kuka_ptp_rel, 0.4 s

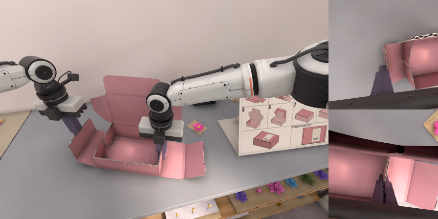R joints 99 8 -116 84 102 -67 83, 464 -9 16, 1 0 -100, -20 -98 0, 3. L joints 95 48 -101 85 97 -81 25, 519 283 69, -1 -6 -100, -18 -98 6, 0. Torso joints 301. Base. Camera 153 -3 499, 76 -3 -65, -4 -100 0

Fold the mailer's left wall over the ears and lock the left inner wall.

R: PTP_REL {A1 -0.06, A2 -0.04, A3 -0.03, A4 -0.12, A5 0.02, A6 0.01, A7 -0.08}
R: GRIP(0.4)
L: PTP_REL {A1 2.91, A2 -4.37, A3 -0.08, A4 3.96, A5 -1.33, A6 -2.66, A7 8.38}
